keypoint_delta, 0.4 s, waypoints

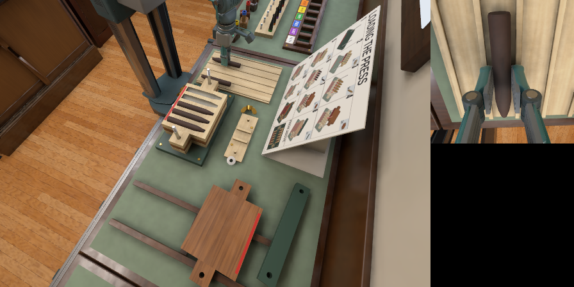R 20 551 662, 0 100 0, -40 0 -92, 18. Base. Camera 580, -4 89 45, 100 4 0

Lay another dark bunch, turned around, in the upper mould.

R497429491509499488490499513 B500500500
